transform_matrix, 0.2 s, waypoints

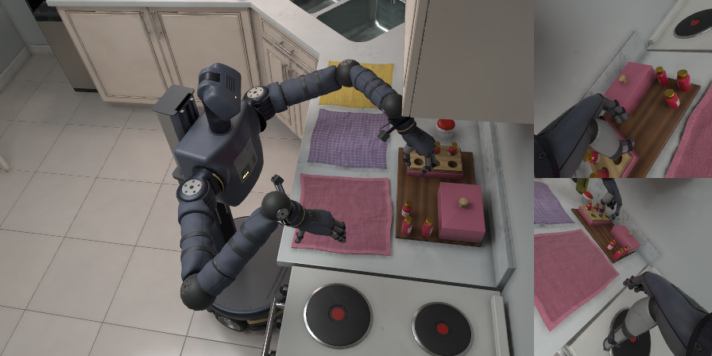R 469 -221 1082, 0 0 -100, 82 58 0, 96, tips 15 -12 123, 21 106 124, 4 106 125, -13 107 122, -28 104 102. L 649 156 1034, -1 0 -100, -98 17 1, 35, tips 15 -22 124, 23 -71 125, 7 -72 125, -10 -40 66, -22 -39 59. Base. Camera 752 -866 2196, -35 54 -77, 90 42 -11
right matrix: -0.577 0.817 -0.002 0.469 0.817 0.577 -0.003 -0.221 -0.001 -0.003 -1.000 1.082; gripper: 0.096; thumb: 0.015 -0.012 0.123; index: 0.021 0.106 0.124; middle: 0.004 0.106 0.125; ring: -0.013 0.107 0.122; little: -0.028 0.104 0.102
left matrix: -0.175 -0.985 -0.005 0.649 -0.985 0.175 0.001 0.156 0.000 0.006 -1.000 1.034; gripper: 0.035; thumb: 0.015 -0.022 0.124; index: 0.023 -0.071 0.125; middle: 0.007 -0.072 0.125; ring: -0.010 -0.040 0.066; little: -0.022 -0.039 0.059
base: 0.000 0.000 0.000

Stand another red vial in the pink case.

right matrix: -0.577 0.817 -0.002 0.469 0.817 0.577 -0.002 -0.221 0.000 -0.003 -1.000 1.082
left matrix: -0.175 -0.984 -0.004 0.651 -0.985 0.175 0.001 0.126 0.000 0.004 -1.000 1.034; middle: 0.006 -0.071 0.125; little: -0.021 -0.039 0.059
